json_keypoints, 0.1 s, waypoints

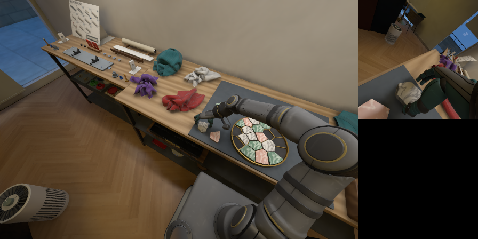R 392 279 42, 0 0 -100, -18 98 0, 60, tips 13 3 105, 18 76 105, 3 76 105. Base. Camera 1 196 635, 49 29 -82, 51 -86 0
{"arm": {"points": [392.7, 279.4, 161.9, 399.4, 239.6, 42.0, 385.0, 318.3, 41.8], "thumb": [12.8, 3.1, 104.8], "index": [18.1, 75.9, 105.2], "middle": [3.3, 75.7, 105.2]}, "base": [0.0, 0.0, 0.000]}

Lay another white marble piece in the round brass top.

{"arm": {"points": [392.7, 279.4, 149.9, 399.4, 239.3, 30.0, 385.0, 318.6, 29.8], "thumb": [12.8, 2.8, 104.7], "index": [18.0, 76.1, 105.2], "middle": [3.3, 76.2, 105.2]}, "base": [0.1, 0.1, 0.000]}
